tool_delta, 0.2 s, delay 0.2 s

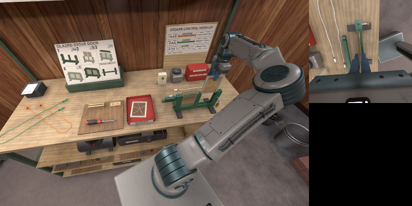R 366 493 612, 1 100 -1, 16 -1 -99, 5. Base. Head -28 50. Camera 777, 0 77 64, 100 0 0

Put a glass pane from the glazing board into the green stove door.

R499499574500500500495 B500500500
